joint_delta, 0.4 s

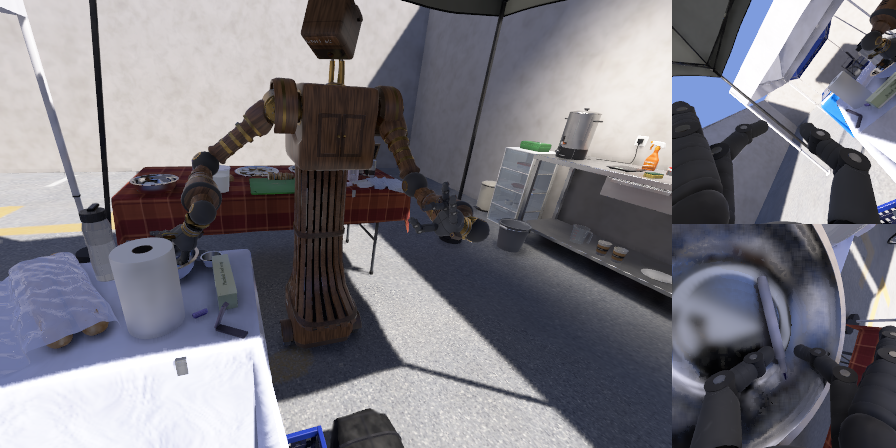R joints -13 51 96 19 -103 146, 309 -636 37, -32 -53 -78, -69 -44 58, 22, tips 0 -20 145, 23 101 131, 0 19 147, -23 100 132. L joints 40 4 47 111 -89 -62, 684 57 295, 8 -95 31, -49 -31 -82, 36, tips 0 28 145, 23 -100 132, 0 -26 146, -23 -101 131. Torso joints 749. Camera 1336 -409 581, -87 30 -39, 30 95 6

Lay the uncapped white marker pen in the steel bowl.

R495518514520492510502t500498500i500501499m500502500r500504496 L500500500500500500501t500500500i500496496m500500500r500497497
